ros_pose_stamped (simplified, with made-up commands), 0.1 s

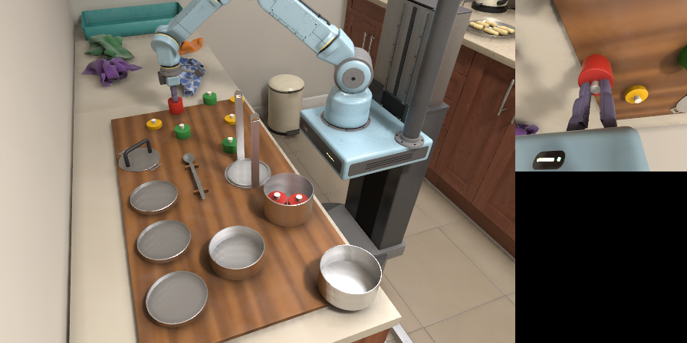R 589 -260 915, 0 0 -100, 0 100 0, 15. Base. Camera 730 971 1544, -27 -74 -62, -94 34 0
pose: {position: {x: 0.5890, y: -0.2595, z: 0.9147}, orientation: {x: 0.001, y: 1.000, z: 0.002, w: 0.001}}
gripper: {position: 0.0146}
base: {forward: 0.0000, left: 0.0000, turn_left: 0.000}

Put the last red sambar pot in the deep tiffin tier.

pose: {position: {x: 0.5809, y: -0.2469, z: 0.9287}, orientation: {x: -0.003, y: 1.000, z: -0.002, w: -0.001}}
gripper: {position: 0.0000}
